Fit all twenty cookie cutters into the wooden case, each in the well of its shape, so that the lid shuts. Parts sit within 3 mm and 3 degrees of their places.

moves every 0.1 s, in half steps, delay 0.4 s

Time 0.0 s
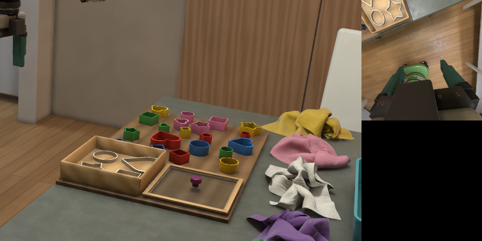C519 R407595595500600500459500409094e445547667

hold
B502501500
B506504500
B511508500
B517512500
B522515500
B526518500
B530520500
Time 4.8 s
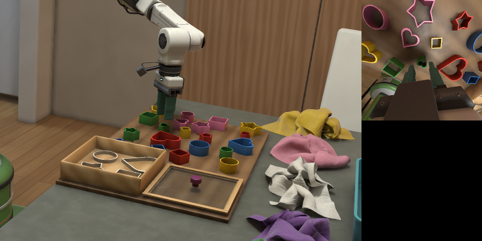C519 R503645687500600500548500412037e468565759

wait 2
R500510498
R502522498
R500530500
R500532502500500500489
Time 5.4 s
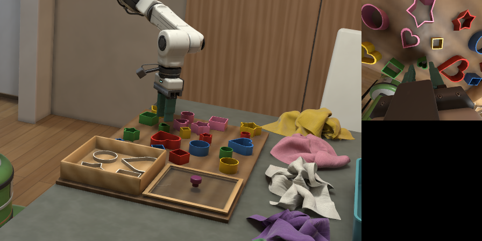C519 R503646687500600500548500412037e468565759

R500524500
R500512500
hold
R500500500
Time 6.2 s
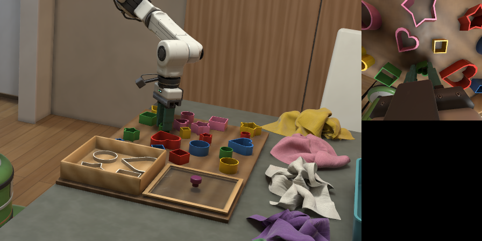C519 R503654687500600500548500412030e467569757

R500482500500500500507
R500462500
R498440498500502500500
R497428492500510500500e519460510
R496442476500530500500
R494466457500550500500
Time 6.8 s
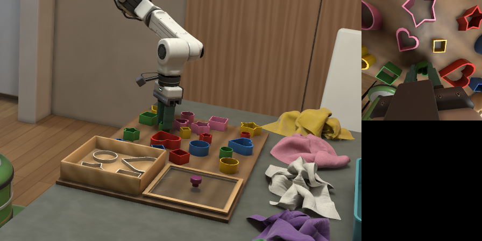C519 R503650687500600500548500412030e467567758

R489486439502572500500
R488496429502588500500e567476446
R487500423500594500500e568476436
R487500423498596500500e562476431
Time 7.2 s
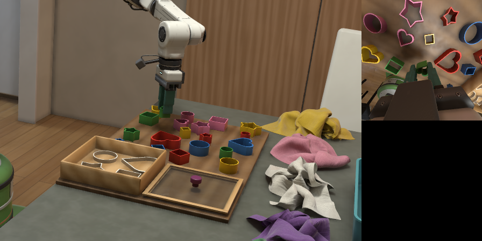C519 R502638682500600500529500404030e474560757

R485500420500596500500e559478427
R487500421500596500500e555480421
R487500421500596500500e549482418
R487500423500596500500e543480417
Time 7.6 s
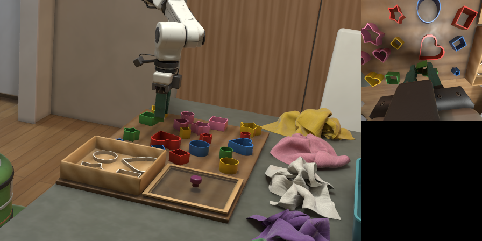C519 R500638666500600500461500408030e488555744

R485498422500598500500e538480415
R485500422500598500500e532482412
R487500421500596500500e526486412
R487500423500596500500e520488413
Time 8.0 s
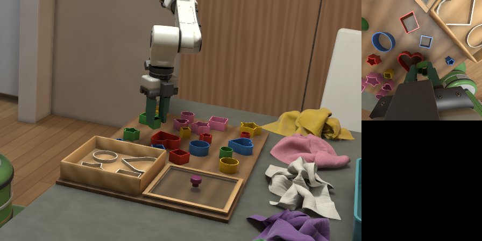C519 R497638649500600501410501457030e499551726

R487498423498596500500e515484415
R487498423498596500500e509486415
R488500427500592500500e505488420
R488500433500582500500e500492428
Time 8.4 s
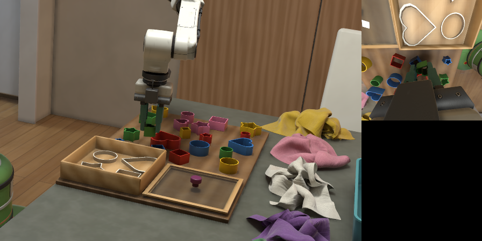C519 R494638632500600501404500528030e505548707

R492500451500560500500
R495502469500538500500
R497506488500518500500
R498510496
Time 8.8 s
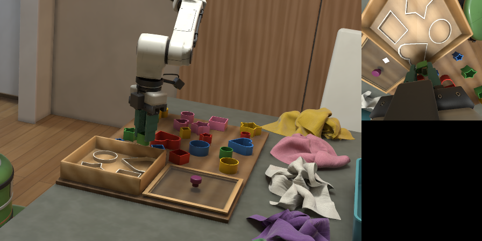C519 R491638616500600500443500582030e506545689

R500510500
R500508502
R500504502
R500502500
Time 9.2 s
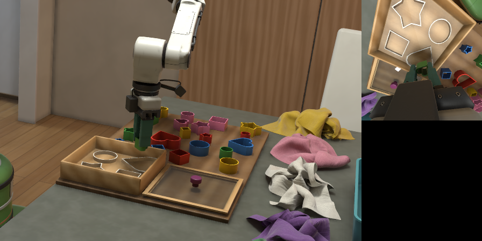C519 R490639612501600501458500591030e505546685

hold
R500500500
hold
hold
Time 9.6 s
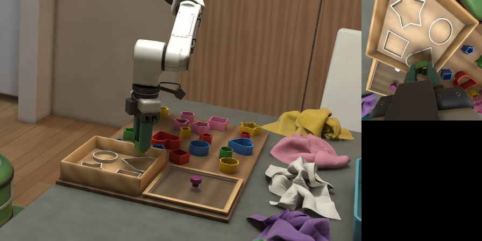C519 R490641612501600501458500591030e505546685

hold
R500506500
R500514502
R500522502
R500524500
R498530500
R498532500
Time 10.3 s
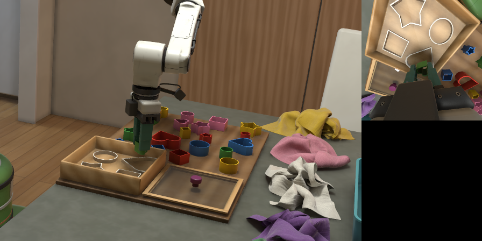C519 R490642612501600501458500591030e505548684

R500526500
R500516500500502500510e498504496
R500508500500502500505
hold
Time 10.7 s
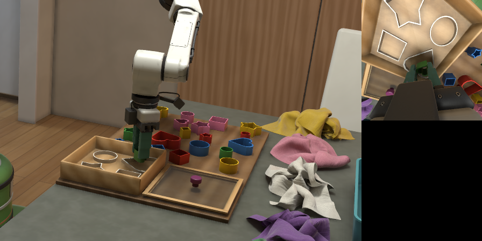C519 R490649612500600501458500591030e503552684

hold
hold
hold
hold
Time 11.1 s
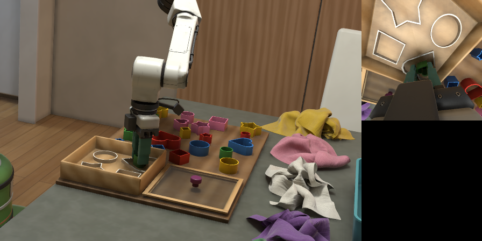C519 R490651612500600501458500591030e503552683

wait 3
R498482500
R500464502
R503456510
R506458523500500500514
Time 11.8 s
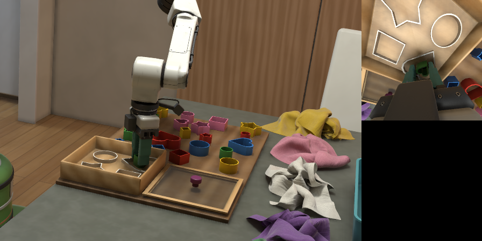C519 R490651612500600501458500591035e503553683

R515474554e511472555
R525490584500502500500e509476581
R532500611e505476607
R535500626500504502500e496478620
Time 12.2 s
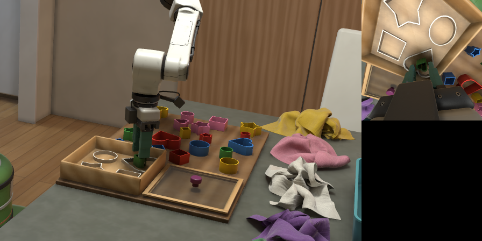C519 R491644613501600500459500591035e505548687

R539500632500504502500e487472623
R538500634500504500500
R537500632500504500500
R539500632500504500500
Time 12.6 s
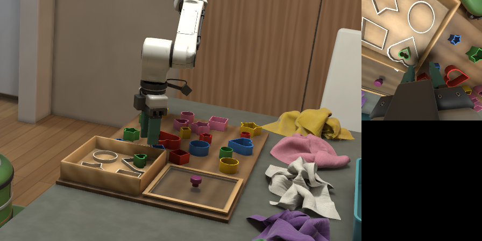C519 R497642633501600500460500591049e506542708

R539500632500504500500e448488612
R539500632502504500500e441496605
R535506624e431514598
R532510611500502500500e435518581
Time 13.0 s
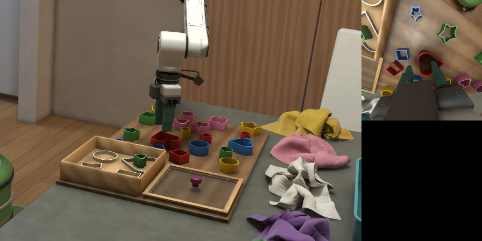C519 R505642662500600499463501593049e499537734

R523516582
R514518549500502500500
R506516523
R501510508
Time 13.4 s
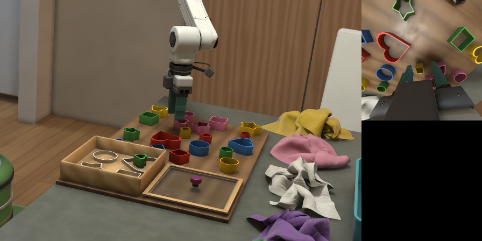C519 R513643689500600500465500594049e485538755

R500504500
hold
hold
hold
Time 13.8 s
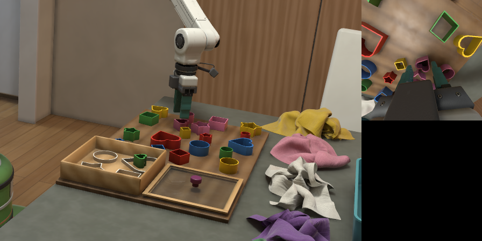C519 R515646699500600499466500594049e482540758

hold
R504510498
R506522499502502498500
R504530498
R502532500500500500490
R500524500
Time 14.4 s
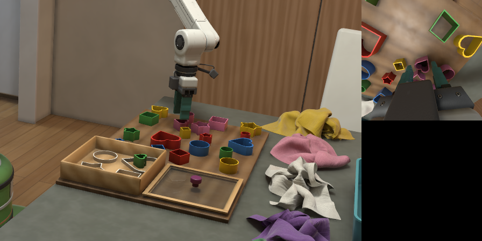C519 R516646699500600500466500594049e482541758

R500512500
hold
hold
hold
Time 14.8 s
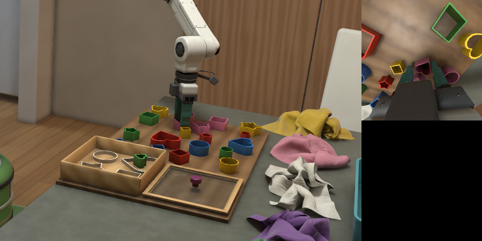C519 R516653699500600500466500594049e483545756

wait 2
R498482500
R498460500
R498438496
R497428488e497464514
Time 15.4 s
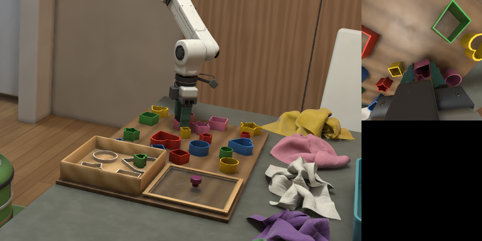C519 R516654699500600500466500594042e483546756

R489444465e502486502
R481468438500498500500e518504479
R474486409
R467494391500498500500
